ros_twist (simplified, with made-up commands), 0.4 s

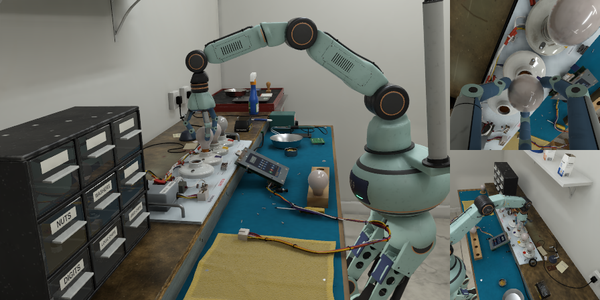R 599 -70 1040, -4 1 -100, -94 33 4, 55, tips 0 -35 146, 32 18 146, -31 18 147. Base. Camera 694 1391 1385, -11 -96 -27, -99 12 -4

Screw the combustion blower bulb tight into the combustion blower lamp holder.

twist: {linear: {x: 0.000, y: 0.000, z: -0.013}, angular: {x: 0.00, y: 0.00, z: 0.00}}
gripper: {position: 0.041}
thumb: {thumb_x: 0.000, thumb_y: 0.000, thumb_z: 0.000}
index: {index_x: 0.000, index_y: 0.000, index_z: 0.000}
middle: {middle_x: 0.000, middle_y: 0.000, middle_z: 0.000}
cmd_vel: {linear: {x: 0.000, y: 0.000}, angular: {z: 0.000}}
